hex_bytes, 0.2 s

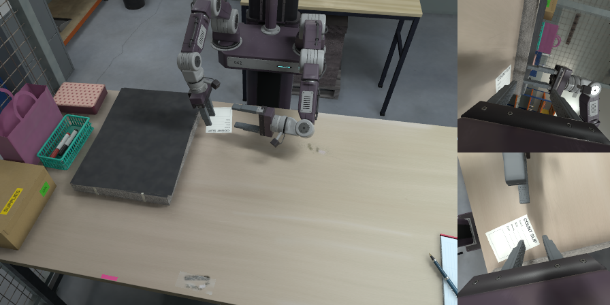R -117 1057 1078, 20 98 -7, -22 -2 -97, 44. L -11 1027 1052, -93 6 35, -7 -100 0, 84. Camera 1891, -3 76 65, 100 4 0

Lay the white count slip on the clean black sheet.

8A375C9348737F969299C8058017E98008008003D6
